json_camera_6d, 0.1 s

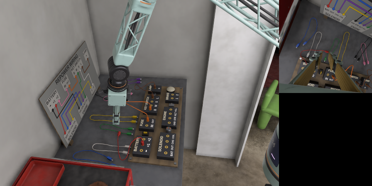R -120 128 1248, -10 68 72, -4 -73 68, 29. Base. Camera 1027, -6 -79 -61
{"arm": {"position": [-0.120, 0.128, 1.248], "rotation": [-0.995, -0.040, -0.095, -0.036, -0.730, 0.682], "gripper": 0.029}, "base": [0.000, 0.000, 0.000]}

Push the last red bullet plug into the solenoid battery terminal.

{"arm": {"position": [-0.124, 0.136, 1.259], "rotation": [-0.930, 0.238, -0.281, -0.363, -0.719, 0.593], "gripper": 0.029}, "base": [0.000, 0.000, 0.000]}
